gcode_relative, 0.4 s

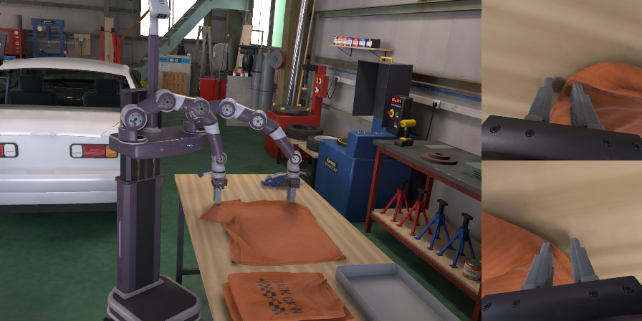R 243 189 847, 0 1 -100, -83 55 1, 28. L 465 515 847, 0 0 -100, 84 -55 0, 28. Base. Camera 1731 -1329 1654, -64 72 -27, 73 68 7

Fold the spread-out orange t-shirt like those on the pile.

M100 (base) -7.0 4.9 0.0
